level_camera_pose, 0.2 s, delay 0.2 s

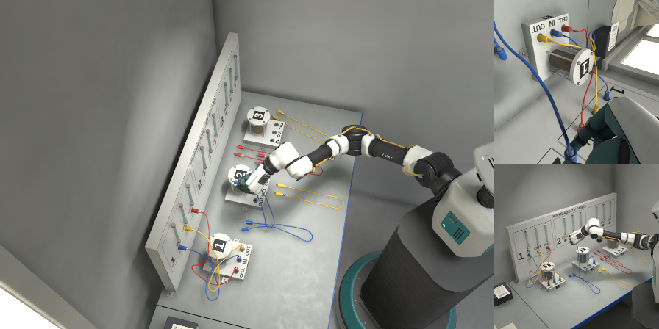R -45 1514 872, -75 55 36, -22 30 -93, 3, tips 15 34 125, 16 58 126, 7 45 63, -10 43 56, -22 42 51. Base. Camera 1762, -1 85 53, 100 1 0
R489879468425555536478530407003t500500500i500500500m500500500r500500500l500500500 B500500500

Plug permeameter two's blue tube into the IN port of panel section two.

R489879468425555536478530407000t502515495i502485495 B466438500
